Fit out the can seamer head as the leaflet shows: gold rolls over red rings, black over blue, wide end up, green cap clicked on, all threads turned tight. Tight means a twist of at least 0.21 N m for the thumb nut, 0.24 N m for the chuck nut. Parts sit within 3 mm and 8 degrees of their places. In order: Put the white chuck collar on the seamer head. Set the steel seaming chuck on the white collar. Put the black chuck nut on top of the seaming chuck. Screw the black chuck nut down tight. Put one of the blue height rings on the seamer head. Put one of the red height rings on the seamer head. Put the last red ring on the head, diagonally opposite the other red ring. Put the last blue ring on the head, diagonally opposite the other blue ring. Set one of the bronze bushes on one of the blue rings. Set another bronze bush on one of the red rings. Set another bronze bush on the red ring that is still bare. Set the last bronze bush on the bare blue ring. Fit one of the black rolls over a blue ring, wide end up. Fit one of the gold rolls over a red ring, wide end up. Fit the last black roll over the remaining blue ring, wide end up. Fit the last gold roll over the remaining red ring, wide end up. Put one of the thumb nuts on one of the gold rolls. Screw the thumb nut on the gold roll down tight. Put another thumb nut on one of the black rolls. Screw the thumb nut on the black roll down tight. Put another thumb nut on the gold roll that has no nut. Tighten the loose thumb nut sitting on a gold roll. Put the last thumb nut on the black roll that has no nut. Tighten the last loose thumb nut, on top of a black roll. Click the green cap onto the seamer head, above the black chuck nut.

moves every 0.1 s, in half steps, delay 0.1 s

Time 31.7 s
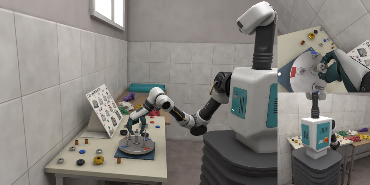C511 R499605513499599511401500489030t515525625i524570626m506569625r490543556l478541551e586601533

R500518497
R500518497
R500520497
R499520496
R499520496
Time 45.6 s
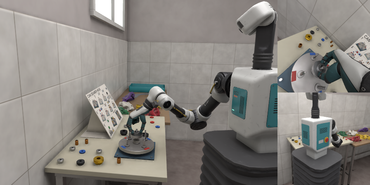C511 R499604513500600500400500499028t515525624i524568625m506568625r490542556l478542551e587595541

R499514496
R499510496
R497504497
hold
hold
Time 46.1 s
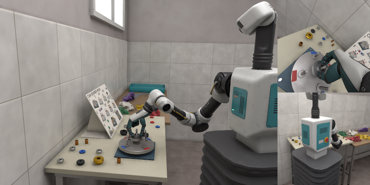C511 R499607513500600501400500499028t515524624i524567625m506567625r490542556l478542551e589598538

R499500496t502516496i498493498m500494497
Rt501506499i499498499m500498499
Rt500499500i500501500m500501500
Rt500497500i501503500m500503500
Rt500496500i501505500m500505500
Rt501494500i500507500m500508500r500500503l500498503
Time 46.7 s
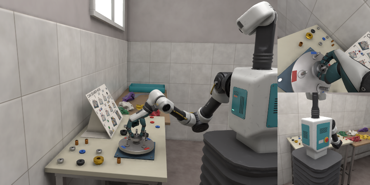C511 R499607513500600501400500499032t514522624i524569625m506569625r490542556l478542551e589598538

Rt501494500m500506501r500499504l500499503
Rr500498507l501498505
Rr500499504l501499502
Rt500501500m501501500r500500504l500500502
R500496497r500500502l501499503
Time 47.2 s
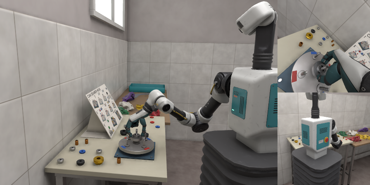C511 R499607513500600500400500499046t515515624i524576625m506576625r490541562l479540555e589598538

R500488497t500502500
R500476497r500500502l501499503
R500458497r500500502
R499444499t500499500i500502500m500501500l500500501
R493444493500498500500
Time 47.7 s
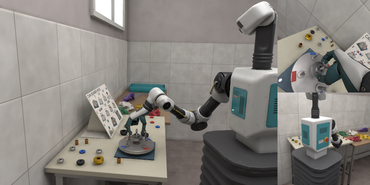C511 R499602513500600500400500499044t515517624i524576625m507576625r490541566l479539559e586594542

R486456488500496500500
R464474476500492500500
R444490465500488500500
R425504449500482500500
R414510443500480500500
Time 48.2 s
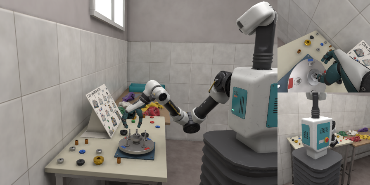C511 R492595509500600500400500494046t515516624i524578625m507577625r490541566l479539559e574599530

R409512442500478500500
R411514443501478501500
R411514443501480501500
R411514443501480501500
R412514445500480503500
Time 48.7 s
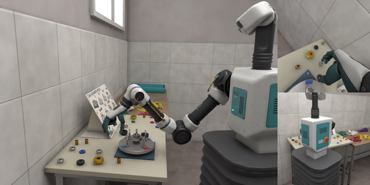C511 R470599495501600500403501475046t515516624i524578625m507577625r490541566l479539559e554599501

R412516445500480503500
R411516446500480503500
R412518447500480503500
R418526451500482503500
R429532457500484503500
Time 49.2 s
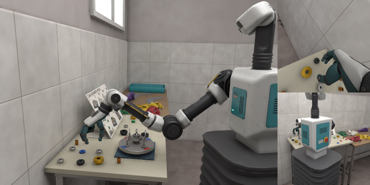C511 R446603480501600500409501458046t515516624i524578625m507577625r490541566l479539559e540586487

R451532469500488503500
R472528484
R489522494500498503500
R497514500
hold
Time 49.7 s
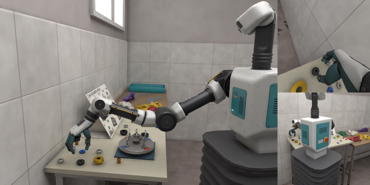C511 R435611473500600500414500449046t515516624i524578625m507577625r490541566l479539559e532575483

R503500500
hold
hold
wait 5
R504496502
R506496503
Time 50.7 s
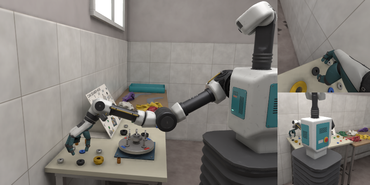C511 R434612474500600500414500449046t515516624i524578625m507577625r490541566l479539559e533576483

hold
hold
hold
R504504499
R507514499
R508528500
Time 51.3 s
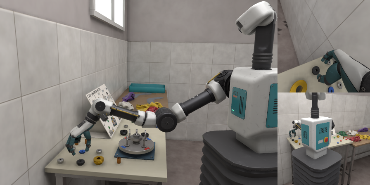C511 R435614474500600500414500449046t515516624i524578625m507577625r490541566l479539559e533577484

R506536500500502500500
R506542500
R504538499
R503528497
R501520499t500506500i499495500m500494500
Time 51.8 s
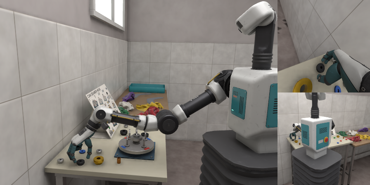C511 R436623475500600500413500450046t515516624i524578625m507577625r490541566l479539559e535579484

R501512499t500512500i499489500m500488500
Rt500512500i500489500m500488500
R503500497t500501500i500500501m500499500
Rt500505499i500500499m499499499r500500499l500500499
Rt501510497i499498499m499497498r500500497l500500497
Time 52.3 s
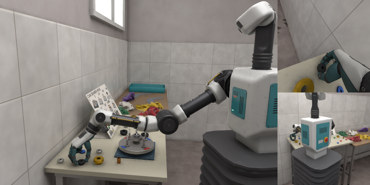C511 R436626474500600500413500450032t515523625i524570626m507569626r490541566l479539559e535579484

Rt501509498l501500497
Rt501507499i500496500m500496499r500500497
Rt500506499r500500497l501501497
hold
Rr499500497
Rt500507499m500496499r499500497l500500498
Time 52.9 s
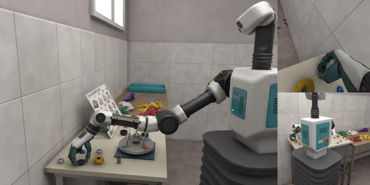C511 R436626474500600500413500450029t515525624i524570625m506569625r491541561l480540554e535579484

R503490500t500509498i499495499m500495499l500500498
R503478500r500501497
R507458502501498501500m500494499l500501499
R512434505501494501500t501510498l500501499
R529426517500488500500r500501499
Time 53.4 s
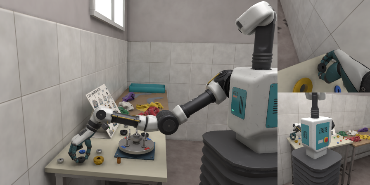C511 R436621475499600500414500449029t515525624i524569625m506569626r490541557l479540552e535580484

R549432531500478500500i499495499m500494498r500501499l500501499
R571450546501470499500t500511498i499494499
R585462555501462499500r500501499
R592470563500458497500
R596474564499456499500
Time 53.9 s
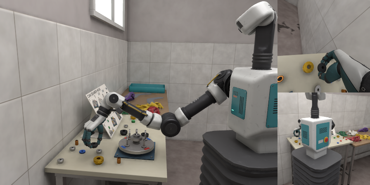C511 R451608485499600501428500431029t515525624i524569625m506568626r490543556l478542551e540586494

R595474563499458499500
R591476558499460499500
R575482548500466497500
R555492534500474497500
R530500519499486499500
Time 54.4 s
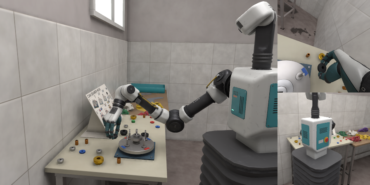C511 R473603500499600501456500410029t514525624i524569626m506568626r490543556l478542551e552590521

R514504509499494499500
hold
hold
hold
hold
R503486497e501490501
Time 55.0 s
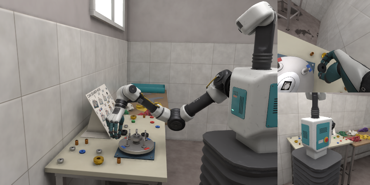C511 R475604502500600500458500409029t514525624i524569626m506568626r490543556l478542551e554590523

R503472497e501474501
R503454497e500456500
R503444497e500448500
R503442497e500446500
R501448499e500448500
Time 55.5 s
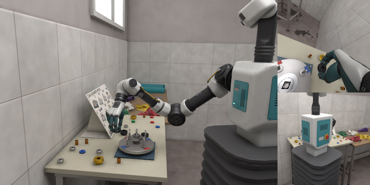C511 R475595501500600500458500409029t514525624i524569626m506568626r490543556l478542551e554582523

R501452499e500450500
R501454499e503452500
R503454497e503452500
R503454497e503452500
R503460497e504456502
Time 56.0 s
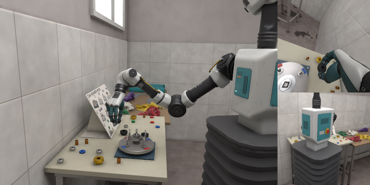C511 R475582501500600500458500409029t514525624i524569626m506568626r490543556l478542551e554568522

R501474499e506464500
hold
Rt502512498
R503498497
hold
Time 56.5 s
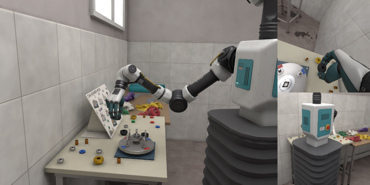C511 R475580502500600500458500409029t515525625i524569626m506568626r490543556l478542551e554563521

hold
R504486499500498500500
R508480500500496500500
R524486508501488501500
R544498516500480500500
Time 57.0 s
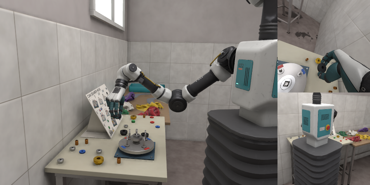C511 R476578502500600500460500408029t515525625i524569626m506568626r490543556l478542551e554563522

R568514527500468500500
R585526534500460500500t500511497
R587536537500456500500
R581540532499460499500
R557538521499472499500
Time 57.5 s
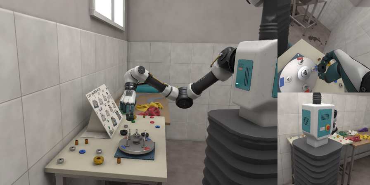C511 R493584510499600501490500400029t515525624i524569626m506568626r490543556l478542551e566562537

R533534510499484499500
R514526504500492500500
R506518500
R501508499
hold
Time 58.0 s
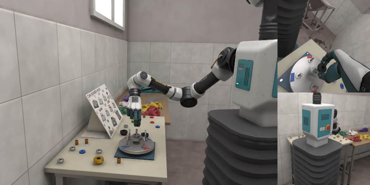C511 R500592512499600500501500400029t515525624i524569626m506568626r490543556l478542551e573562542

hold
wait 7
R500496497
hold
hold
hold
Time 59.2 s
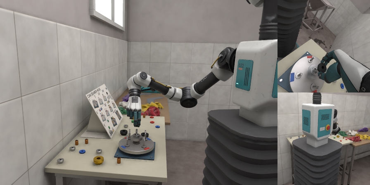C511 R499592512499600500501500400029t515525624i524569626m506568626r490543556l478542551e573562541

R501504499
R500510500
R500514500
R500512500
R501512499
R500512497
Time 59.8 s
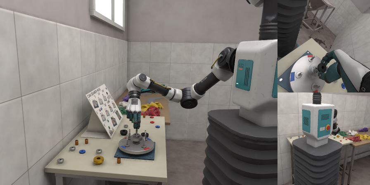C511 R499596513500600500501500400029t515525624i524569626m506568626r490543556l478542551e573564540

R500516497
R501520499
R503522497
R503522497
R500516497
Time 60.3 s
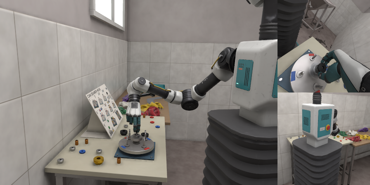C511 R499601513499600500501500400029t515525624i524569626m506568625r490543556l478542551e574566538

R500508497
hold
hold
R501500499500544500500
R500500500500588500500
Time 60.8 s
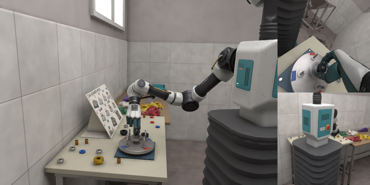C511 R499603513499600500501500400029t515524624i524569625m506568625r490543556l478542551e574566537

R503500500500608500500
R503500500500606500500
R501500499500602500500
R500500500500600500500
R501500499501602501500
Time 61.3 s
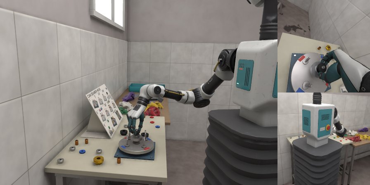C511 R499603513500600500427500431028t514525624i524569626m506568625r490543556l478542551e592565547

R501500499501604501500
R503500500501606501500
R501500501501608499500
R503500500501612499500
R503500500503612497500
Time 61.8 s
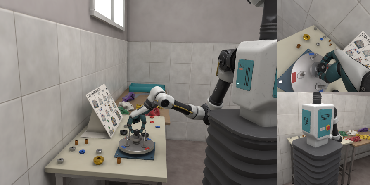C511 R500603513499600499401499515029t515525624i524569626m506568625r490543556l478542551e598583521

R503498497503594497500t500508499i499496499m500496499
R502492496501516499500t500502500i500499500m500499500
R500488497500436500500t500499500i500501500m500501500
R501484499501396501500t501497500i500503500m500503500
R503484497501392501500t500495500i500506500m500506500r500500501
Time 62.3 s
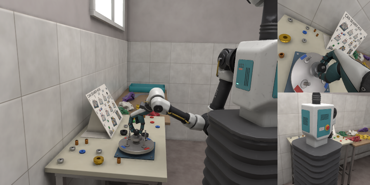C511 R500602513500600500412500548031t515524625i524570626m506569626r490543556l478542551e594588505

R503488494500392500500t500495500m500506500r500497503l500499501
R502494493497394500500t500496500r500498506l500498505
R500496494497398500500t500499500r500499504l500499504
R500496497497400500500r500500503l501499506
R497494497497402500500t500507500i500494500m500494500r500500505l501499505
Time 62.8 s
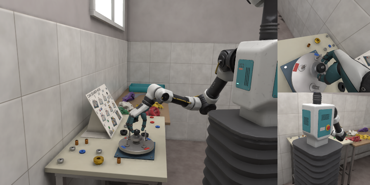C511 R500601513500600501409501459043t515518625i524576626m506576626r490541561l478540554e597569543

R497496497497402500500t500506500
R497500497497402500500t500506500i500494500m500494500
R499504499497398500500t500505500i500494500m500499500
R499508499499388501500t500501499i500498499m500498499
R500506497499432501500t500505499i499496499m500496499r500500499l500500499
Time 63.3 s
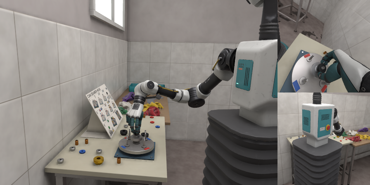C511 R500602513500600500482500402031t516524625i524569626m506571626r490541566l479539559e577565540

R500502497500520500500t500509498i499495499m500494498r500500497l500500498
R503498500501586499500t500513497i499496499m500495498l501500497
R504498499501606499500i499495499r500500497
R503498497500604500500i499494498m500494498r500500497l501501497
R502498496500604500500
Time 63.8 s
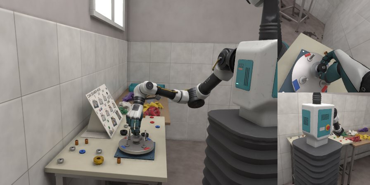C511 R500603513501600500450501414029t514526624i524569626m506570625r490540562l479539557e589563548

R499498496500604500500r500500497l500500498
R499498496501604501500t503510498i499493499r500500497l500500498
R500498497501606501500
R500498497501608501500
R500498497501608501500r499501498l500501498
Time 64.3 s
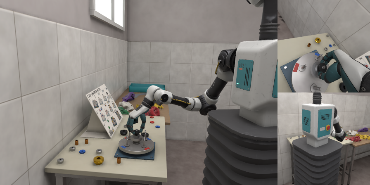C511 R500603513501600499401500485028t515526624i524569626m506570625r491540558l479540553e598579529

R500498497503610500500
R500498500501616499500
R501496499501598499500t501508499i499495499m500496499
R501492499503522500500t500502500i500499500m500499500
R501488499503440500500t500499500i500501500m500501500r500500501l500500501
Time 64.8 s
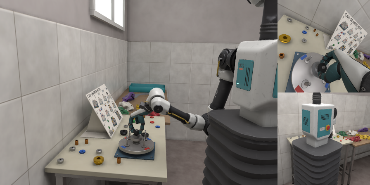C511 R500603512500600499422501563029t516525624i524569626m506569625r490541557l479541551e592588499

R503486500501400501500t500497500i500504500m500503500
R503484500500394503500t500495500i500507500m500506500
R503488497499394501500t499495500r500499504l500500502
R502492496497396500500m500503500r500499504
R500494494497398500500i499500500l501499505
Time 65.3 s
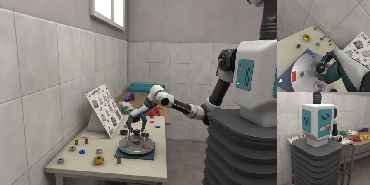C511 R500601513500600501401501486041t515519625i524576626m506576625r490540559l478541553e598574537

R499496496497400500500r500500502
R497496497499402501500t500506500i499494500m500495500r500500505l501499505
R499498499499402501500i500493500m500490500
R499500499497404500500i500494500m500495500
R499502499497400500500t500505500i500494500m500500499
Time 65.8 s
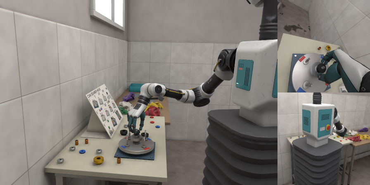C511 R500601513500600501440501420034t515522625i524571626m506572626r490540565l479539559e590562549

R499506499497390500500t500504500i500498500
R500506497499404501500t500504499i500496499m500495499l500500499
R500502497500444500500t500508498i499494498m500493499r500500497l500500498
Rt499512497i499493498m500493499l500500497
R500498497r500500497
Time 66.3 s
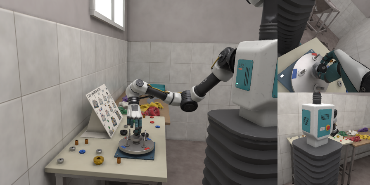C511 R500603513500600499513499401030t517524625i524568626m506569625r490540565l479539559e571567535

Rr500500497l501501497
R500498497500506500500t498511497r500500497
R499498499500542500500i499495499r500500497l501501498
R499498499501586499500r500500497l500500498
R501498499501606501500
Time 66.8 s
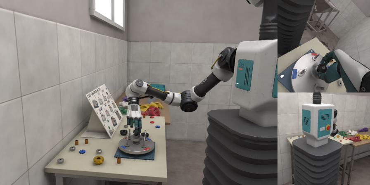C511 R500603513501600500496500400029t516524624i524568625m506569625r490540560l479540555e578566541

R501498499501606501500r500501497l500500498
R499500499500604500500
R496500498500602500500
R499500499501604501500m500493498r500501499l500501499
R499500499501606501500
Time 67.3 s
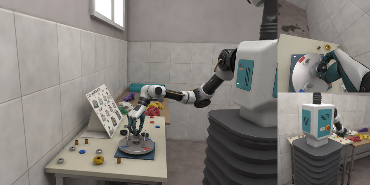C511 R500603512501600499424501435029t515525624i524568626m506570625r490541557l479540552e593565547

R497500500501606501500
R499500501503608500500r499501499l500501499
R499498501503608500500
R499500501503610497500
R501500501503616497500t500509498i499496499m500495498r500501500
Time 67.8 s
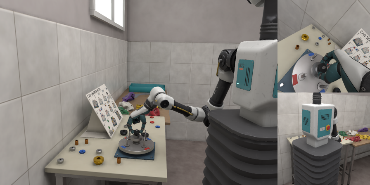C511 R500603512499600499402500520029t515524624i524568626m506569625r490542556l478542551e597585517

R503496500t500505499i500498499m500498499
R503492500503484500500t499500500i500501500m500501500r500499500
R503488503501416501500t500498500i500502500m500502500r500499500
R504484502500394500500t500496500i500504500m500504500
R503486497500390500500t499495500i500507500m500505500r500499502l500499501
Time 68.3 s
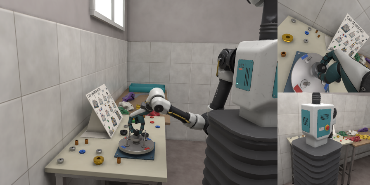C511 R499603513500600500410500544032t516522624i524569625m506570625r490542556l478542551e595587507

R502490493500390500500r500499504l501497503
R500494492497392500500t499498500l501497505
R500494492497396500500r500500506
R502494496497396500500r500500505l500500505
R500496497496398501500t500506500i500495500m500490500r500500505l500500504
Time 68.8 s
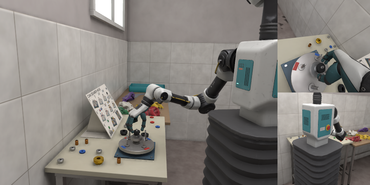C511 R500601513501600501415501447042t515518624i524576625m506575625r490540562l479539556e594565547

R500498497496398501500t500508500
R499500496496400501500t500505500i500495500m500495500r500500502
R502504496497392500500t500504500i500499500m500502500
R502506496499394499500t500501500
R502504496500464500500t500503499i499497499m500496499
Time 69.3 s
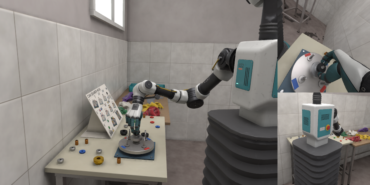C511 R500603513500600500489500401032t515524624i524571626m506571626r490540566l478539559e575566538

R502500496500552500500t501507498i499495499m500492498r500500497l501501498
R507498499500600500500t501512497i499494499m500492498
R507496499499604501500r500500497l501501497
R504496496499602501500t503510498r500500497
R503496494500602500500m500493498r500500497l500500498
